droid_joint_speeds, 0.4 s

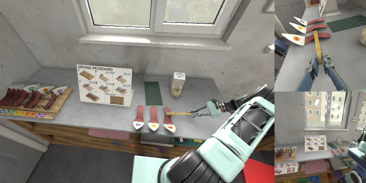R joints 49 77 6 65 30 84 22, 448 -198 41, 0 83 -56, 99 6 8, 13. Torso joints 408. Base. Head 6 49. Camera -2 143 762, 66 7 -75, 10 -99 0

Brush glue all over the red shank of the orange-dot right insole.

[-0.01, -0.03, -0.01, 0.03, -0.01, -0.01, 0.00, 0.93, 0.000, 0.000, 0.000, 0.000, 0.00, 0.00]
